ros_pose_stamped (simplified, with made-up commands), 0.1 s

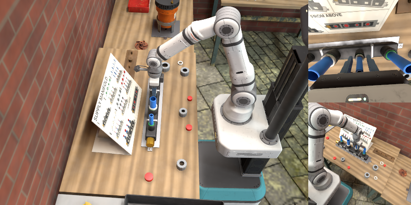R 487 -81 106, 0 0 -100, -4 -100 0, 43. Base. Camera 476 941 1276, 1 -63 -78, -100 -2 1
pose: {position: {x: 0.4866, y: -0.0807, z: 0.1063}, orientation: {x: 1.000, y: -0.022, z: 0.001, w: 0.001}}
gripper: {position: 0.0427}
base: {forward: 0.0000, left: 0.0000, turn_left: 0.000}

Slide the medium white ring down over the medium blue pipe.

pose: {position: {x: 0.4867, y: -0.0808, z: 0.1065}, orientation: {x: 1.000, y: -0.022, z: 0.001, w: 0.000}}
gripper: {position: 0.0478}
base: {forward: 0.0002, left: 0.0000, turn_left: 0.000}
